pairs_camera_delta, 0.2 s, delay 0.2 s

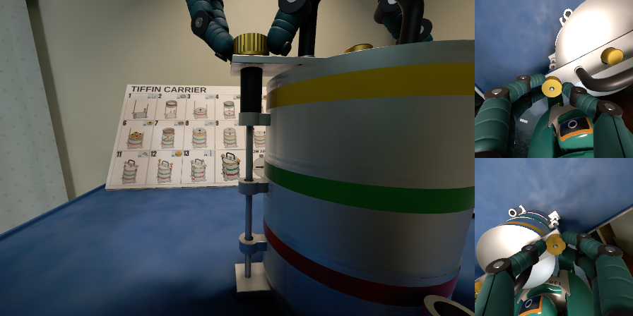R 180 -94 143, -1 98 19, 89 9 -44, 19, tips 0 -18 145, 12 19 146, -12 18 146. L 13 -90 127, 0 98 19, 89 9 -44, 21, tips 0 19 146, 12 -19 146, -12 -19 147. Base. Head 16 11. Camera 153, 0 -98 -18

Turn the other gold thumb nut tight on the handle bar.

R: position x=+1 y=+0 z=+0 rotation rx=-0.6 ry=+35.8 rz=+7.1 grip=-17 thumb thumb_x=+0 thumb_y=+13 thumb_z=-5 index index_x=+0 index_y=-10 index_z=-4 middle middle_x=+0 middle_y=-10 middle_z=-4 | L: position x=-1 y=+0 z=-1 rotation rx=-0.1 ry=+36.2 rz=+7.4 grip=-18 thumb thumb_x=+0 thumb_y=-9 thumb_z=-4 index index_x=+0 index_y=+7 index_z=-2 middle middle_x=+0 middle_y=+9 middle_z=-3 | base forward=+0 left=+0 turn_left=+0.0
